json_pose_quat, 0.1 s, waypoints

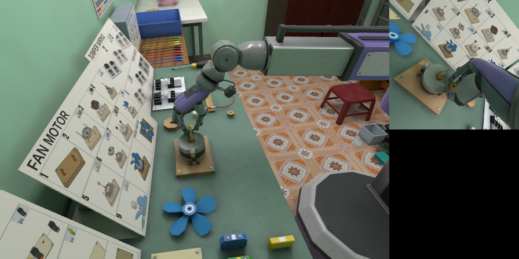R 813 -10 86, -1 -1 -100, 99 15 -1, 19, tips 16 30 122, 24 63 122, 2 65 122, -8 28 65, -17 31 57. Base. Camera 816 528 538, -2 -76 -65, -99 9 -7
{"arm": {"position": [0.813, -0.010, 0.086], "rotation": [0.001, 0.653, 0.758, -0.006], "gripper": 0.019, "thumb": [0.016, 0.030, 0.122], "index": [0.024, 0.063, 0.122], "middle": [0.002, 0.065, 0.122], "ring": [-0.008, 0.028, 0.065], "little": [-0.017, 0.031, 0.057]}, "base": [0.000, 0.000, 0.000]}

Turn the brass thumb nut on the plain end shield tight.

{"arm": {"position": [0.813, -0.011, 0.085], "rotation": [0.000, 0.496, 0.868, -0.003], "gripper": 0.028, "thumb": [0.014, 0.024, 0.121], "index": [0.024, 0.070, 0.122], "middle": [0.003, 0.070, 0.122], "ring": [-0.008, 0.028, 0.068], "little": [-0.017, 0.031, 0.059]}, "base": [-0.001, 0.000, 0.000]}
